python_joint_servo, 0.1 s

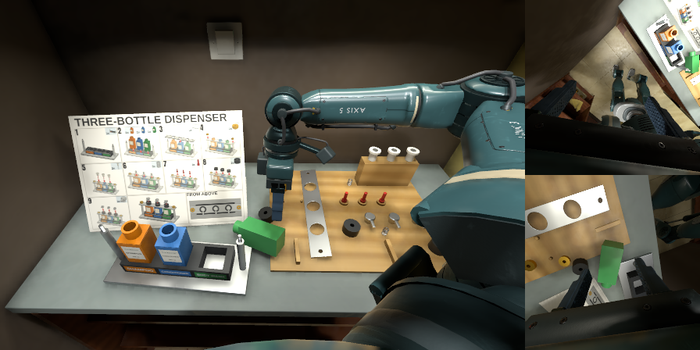R joints 88 69 -94 115 -82 86 -3, 372 -283 153, -14 12 -98, -74 65 18, 70. L joints -10 140 49 91 -36 110 -141, 331 253 542, 0 0 -100, 0 -100 0, 110. Torso joints 464. Base. Head -35 41. Camera 98 -48 550, 61 -43 -66, -58 -82 0
right.servo_j([1.543, 1.200, -1.645, 2.009, -1.439, 1.494, -0.052])
right.gripper.move(0.070)
left.servo_j([-0.183, 2.447, 0.853, 1.580, -0.628, 1.925, -2.468])
left.gripper.move(0.110)
torso.move(0.464)
base.move(0.000, 0.000, 0.000)
head.move(-0.614, 0.721)

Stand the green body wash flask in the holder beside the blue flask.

right.servo_j([1.477, 1.219, -1.654, 1.996, -1.455, 1.377, 0.233])
head.move(-0.611, 0.720)
